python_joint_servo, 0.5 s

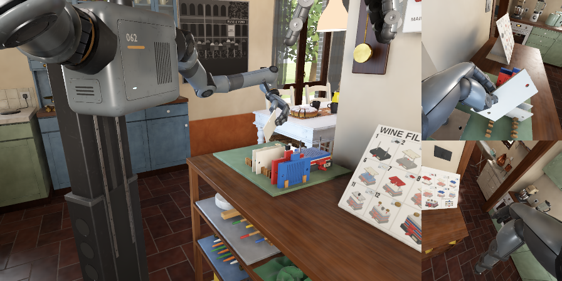R joints 70 65 -32 103 -112 96 -135, 554 -145 522, 0 0 -100, 100 0 0, 96, tips 17 -13 122, 29 106 123, 6 107 125, -18 107 121. L joints -13 54 41 70 97 -98 -25, 318 606 214, -15 -65 -74, -99 8 13, 0, tips 17 -40 123, 24 -54 124, 6 -54 124, -13 -54 120. Torso joints 854. Base. Camera 569 -581 499, -42 86 -30, 90 43 -3
right.servo_j([1.223, 1.133, -0.567, 1.804, -1.947, 1.677, -2.355])
right.gripper.move(0.096)
right.move_thumb(0.017, -0.013, 0.122)
right.move_index(0.029, 0.106, 0.123)
right.move_middle(0.006, 0.107, 0.125)
right.move_ring(-0.018, 0.107, 0.121)
left.servo_j([-0.228, 0.935, 0.707, 1.218, 1.690, -1.710, -0.437])
left.gripper.move(0.000)
left.move_thumb(0.017, -0.040, 0.123)
left.move_index(0.024, -0.054, 0.124)
left.move_middle(0.006, -0.054, 0.124)
left.move_ring(-0.013, -0.054, 0.120)
torso.move(0.854)
base.move(0.000, 0.000, 0.000)

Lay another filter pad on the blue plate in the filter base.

left.servo_j([-0.076, 0.989, 0.615, 0.999, 1.643, -1.641, 0.112])
left.move_thumb(0.024, -0.073, 0.105)
left.move_index(0.022, -0.035, 0.114)
left.move_middle(0.006, -0.045, 0.119)
left.move_ring(-0.013, -0.051, 0.119)
